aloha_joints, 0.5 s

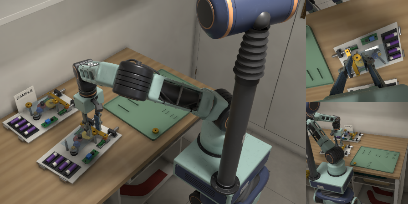R joints -69 54 -66 105 57 62 160, 476 190 92, 0 0 -100, -1 100 0, 35. Torso joints 365. Base. Camera -357 794 1068, 50 -58 -64, -75 -66 0
[-1.207, 0.947, -1.153, 1.829, 0.993, 1.082, 2.792, 0.25, 0.365, 0.000, 0.000, 0.000]

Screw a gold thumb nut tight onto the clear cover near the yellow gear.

[-1.130, 0.827, -1.006, 1.832, 0.842, 0.978, 1.981, 0.25, 0.365, 0.000, 0.000, 0.000]
